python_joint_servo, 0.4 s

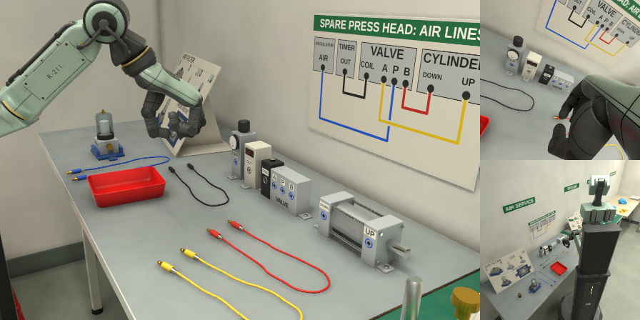R joints -17 -12 143 11 -99 -7, 376 156 186, -11 4 -99, 86 50 -7, 3, tips 23 39 127, 24 70 128, 8 52 87, -13 48 78. Torso joints 721. Base. Camera 741 -623 455, -26 90 -34, 96 28 0
arm.servo_j([-0.295, -0.216, 2.490, 0.199, -1.723, -0.115])
arm.gripper.move(0.003)
arm.move_thumb(0.023, 0.039, 0.127)
arm.move_index(0.024, 0.070, 0.128)
arm.move_middle(0.008, 0.052, 0.087)
arm.move_ring(-0.013, 0.048, 0.078)
torso.move(0.721)
base.move(0.000, 0.000, 0.000)

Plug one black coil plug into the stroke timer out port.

arm.servo_j([-0.623, -0.244, 2.386, 0.090, -1.597, 0.073])
arm.gripper.move(0.009)
arm.move_thumb(0.023, 0.036, 0.128)
arm.move_index(0.024, 0.076, 0.130)
arm.move_middle(0.008, 0.052, 0.089)
arm.move_ring(-0.014, 0.048, 0.080)
